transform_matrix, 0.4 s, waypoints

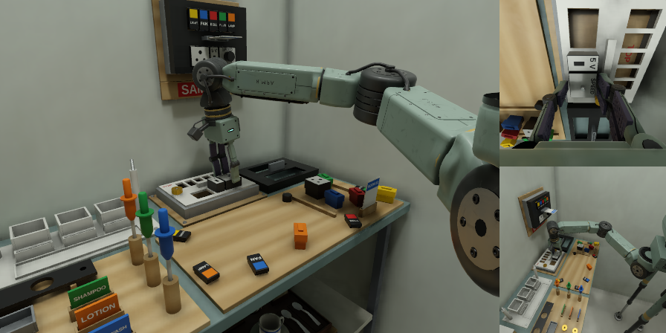R 825 -17 77, 2 -14 -99, 99 12 0, 50. Base. Camera 174 327 343, 80 -50 -32, -54 -84 -1
matrix: -0.119 0.993 0.020 0.825 0.983 0.120 -0.141 -0.017 -0.143 0.003 -0.990 0.077; gripper: 0.050
base: 0.000 0.000 0.000

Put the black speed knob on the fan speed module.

matrix: -0.121 0.993 0.006 0.824 0.983 0.121 -0.136 -0.018 -0.136 -0.011 -0.991 0.090
base: -0.001 0.000 0.000
